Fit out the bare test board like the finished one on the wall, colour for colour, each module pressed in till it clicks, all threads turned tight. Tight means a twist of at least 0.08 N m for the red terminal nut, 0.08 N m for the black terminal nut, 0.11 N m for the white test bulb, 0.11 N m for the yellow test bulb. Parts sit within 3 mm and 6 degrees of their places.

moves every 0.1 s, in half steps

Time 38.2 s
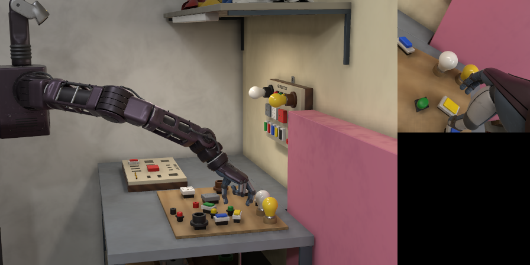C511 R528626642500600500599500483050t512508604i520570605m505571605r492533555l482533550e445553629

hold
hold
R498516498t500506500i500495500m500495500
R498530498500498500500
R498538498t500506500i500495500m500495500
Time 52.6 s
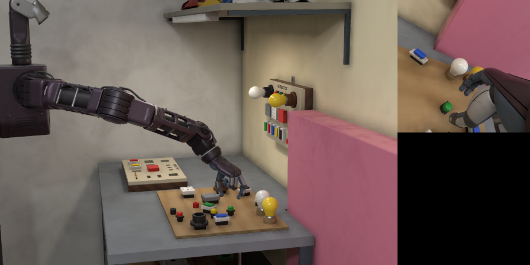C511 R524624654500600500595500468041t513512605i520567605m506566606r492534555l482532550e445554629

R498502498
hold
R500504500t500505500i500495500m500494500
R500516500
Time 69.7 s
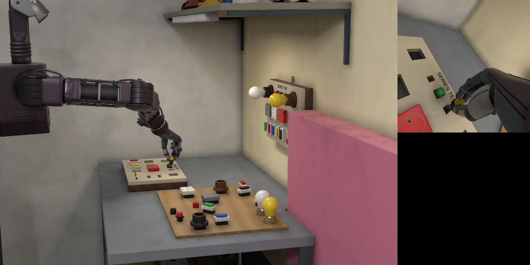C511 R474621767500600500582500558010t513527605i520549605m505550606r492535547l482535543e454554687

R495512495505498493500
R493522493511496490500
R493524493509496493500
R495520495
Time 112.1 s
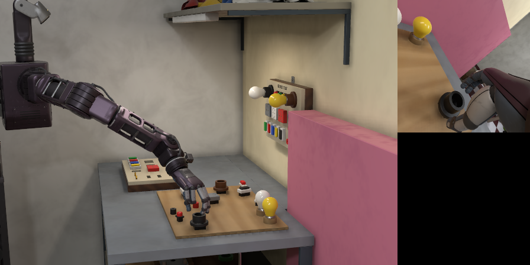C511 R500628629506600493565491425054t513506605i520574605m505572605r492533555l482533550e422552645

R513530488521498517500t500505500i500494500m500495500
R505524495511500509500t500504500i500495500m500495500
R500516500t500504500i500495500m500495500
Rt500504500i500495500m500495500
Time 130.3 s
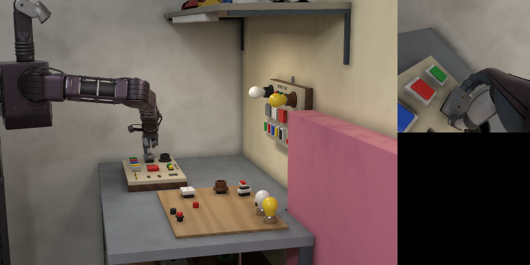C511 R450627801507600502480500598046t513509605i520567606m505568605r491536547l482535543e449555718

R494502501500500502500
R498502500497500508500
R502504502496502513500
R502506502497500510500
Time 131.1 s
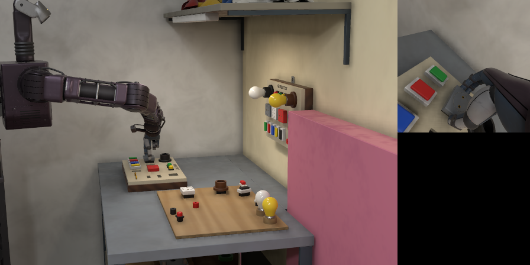C511 R450628801500600500480500598046t513509605i520568606m506568605r491536547l482535543e448559718

hold
R498502500t500505500i500497500m500497500
R498500500t499500500i500500501m500499500
R498498500t500498500i500502500m500502500
R498496500t500496500i500504500m500504500
R498484498t500493500i500508499m500508500r500500501l500500501
R498472498t500495500m500506500r500497503l501498502
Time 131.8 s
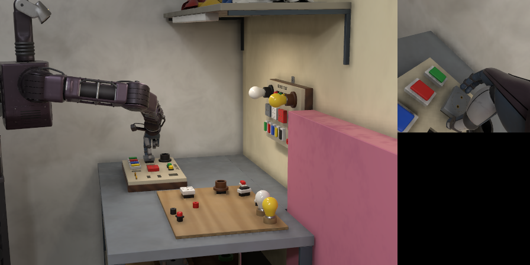C511 R450626801500600500480500598058t513503605i520574606m506574605r491536547l482535543e449558718

R498476500t500498500i500504500r500498505l500498504
Rr500499503l500499503
Rr500500502
Ri500499500r500500502l501500501
Rl501500501
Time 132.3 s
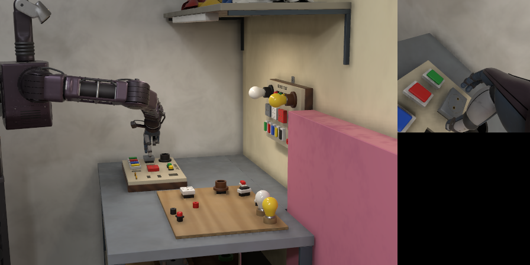C511 R450624801500600500480500598061t513503605i520576606m506576605r491534553l482533547e449557717

Rr500500502l500500501
Rt500511500i500491500m500488500r500500503l500500503
R496498501i500490500
Rt500511500i500490500m500488500
Rt500510500i500488500m500488500
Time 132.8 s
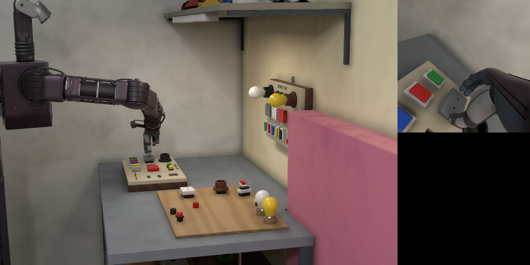C511 R450624801500600500480500598040t513513605i520566606m506564605r491534555l482533550e449557717

Rt500510500i500487500m500488500
Rt500510500i500486500m500488500
Rt500511500i500492500m500494500
Rt500505499i500496499m500497499
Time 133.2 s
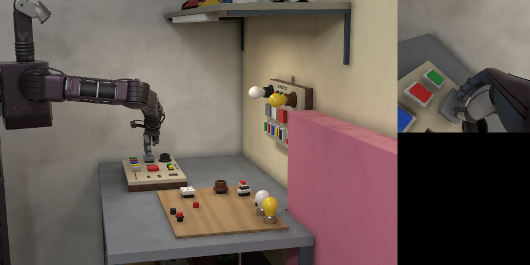C511 R450624801500600500480500598013t513525605i520551606m506550606r491534556l482533550e449556717

Rt502520493i498488496m499489495r500500498l501500498
Rt500506498i499495499m499496499r500500499l501500500
Rt502517493i498491496m499492496r500500498l500500499
Rt499494503i501504501m500504502r500500501l500500501
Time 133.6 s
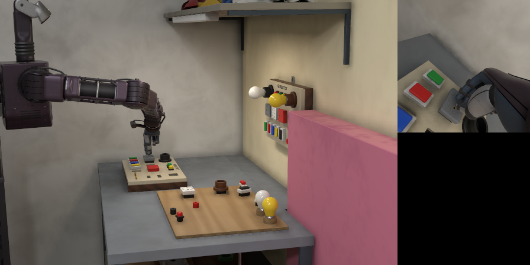C511 R450624801500600500480500598000t513537602i519544604m505544603r492534554l482533549e449557717

Rt500495502i501502501m501502502r500501500l500500499
Rt499492502i501504501m501504502r500500501l500500501
Rt500497501i500502501m500502501r500500501
hold
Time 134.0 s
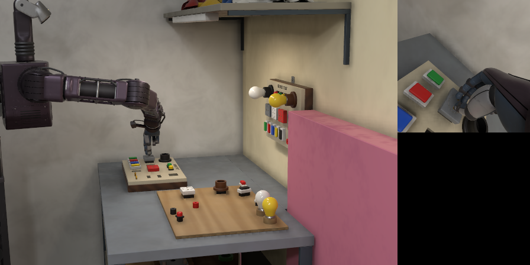C511 R450624801500600500480500598005t513530604i520548605m505547605r492534555l482533550e449557717

R498504500m500501500
R498512500e499502506
R496518501
R496520499
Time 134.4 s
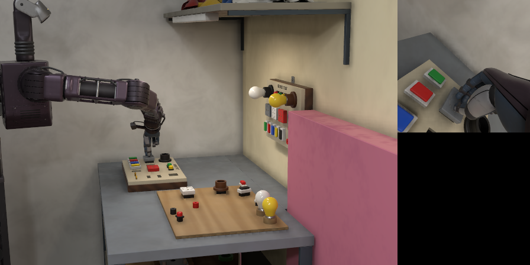C511 R450626801500600500480500598005t513530604i520548606m505548605r492534556l482533550e449557718

R498526498
R497530496m500501501
R497540496t500501500i501501500
R497550492t500502500m500502502
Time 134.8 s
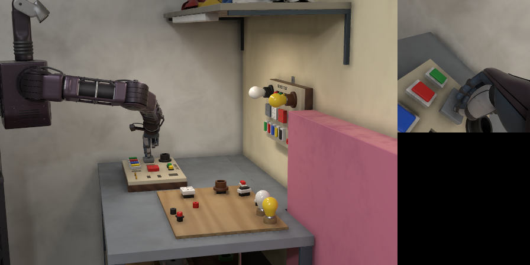C511 R449627801501600501480499598005t512529604i519547605m505547604r492534556l482533550e449558718

R497550492
R495548495
R495538497
R498524500t502499501
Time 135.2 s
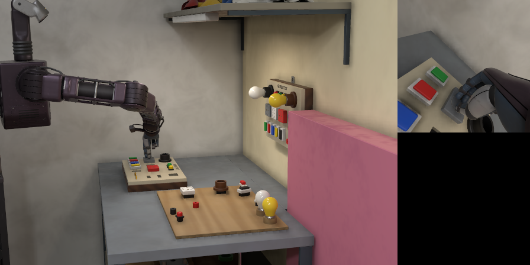C511 R449627800501600501480499598004t511532604i520548605m505548605r492534556l482533550e449559718

R500512502t503499501
R500506502
R500504502t503499501i500502500
hold
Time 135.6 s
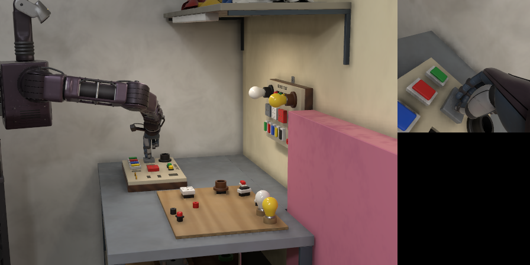C511 R450627801500600500480500598004t512531604i520548605m505548605r492534556l482533550e449558718

R498504500t503499501
Ri500499501m500501500
Rt502498500i500499500
R498492498500504500500t502485500i500510500m500512500
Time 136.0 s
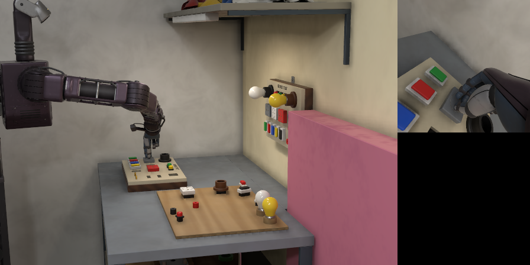C511 R450627800500600500480500598006t513531605i520549605m505549606r492534556l482533550e449558718

R499468494500510500500t502470499i500522500m500523500e506466487
R511456474500520500500t500467499i500530500m500528500e510450468
R524466440500532500500t498480499i500521499e511442444
R535482413500540500500t498493499
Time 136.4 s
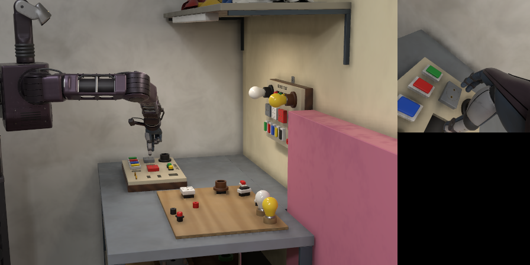C511 R454621792500600500497500600067t513499604i520578605m505578606r492534556l482533550e450550711

R537492404500542500500
R539500404500544502500
R539500404500544500500
R539500402498544500500
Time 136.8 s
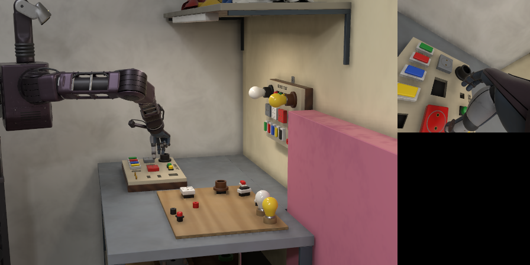C511 R462620772500600500528500596068t513499604i520580605m505579606r492534556l482533550e449546692

R539500404498544500500
R539500404500544500500
R539500404500542500500e471504421
R539498404500542500500
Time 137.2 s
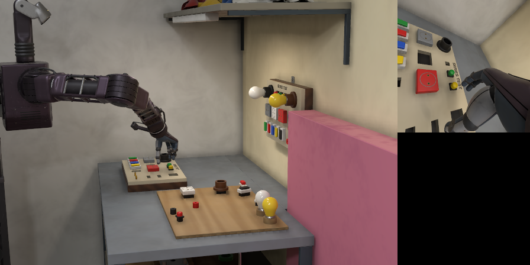C511 R471620751500600501556500583068t513499604i520580605m505579606r492534556l482533550e444548674

R541498404498544500500
R539500402498544500500
R539500404498542498500
R539500404500542498500
